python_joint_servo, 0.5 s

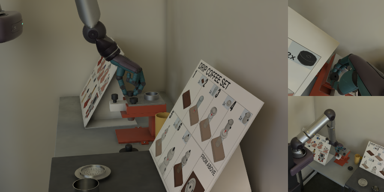R joints 20 58 8 111 -10 -24 -8, 531 -62 109, 0 1 -100, 100 1 0, 19, tips 13 29 124, 23 62 125, 5 63 125, -10 43 56, -22 42 51. Torso joints 858. Base. Camera 475 -1520 509, 7 96 -28, 100 -7 -1
arm.servo_j([0.349, 1.015, 0.145, 1.937, -0.171, -0.426, -0.139])
arm.gripper.move(0.019)
arm.move_thumb(0.013, 0.029, 0.124)
arm.move_index(0.023, 0.062, 0.125)
arm.move_middle(0.005, 0.063, 0.125)
arm.move_ring(-0.010, 0.043, 0.056)
arm.move_little(-0.022, 0.042, 0.051)
torso.move(0.858)
base.move(0.000, 0.000, 0.000)

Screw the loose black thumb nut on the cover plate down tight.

arm.servo_j([0.186, 1.002, 0.039, 1.959, 0.126, -0.473, -0.095])
arm.gripper.move(0.004)
arm.move_thumb(0.024, 0.064, 0.109)
arm.move_index(0.020, 0.045, 0.118)
arm.move_middle(0.005, 0.045, 0.116)
arm.move_little(-0.021, 0.042, 0.052)
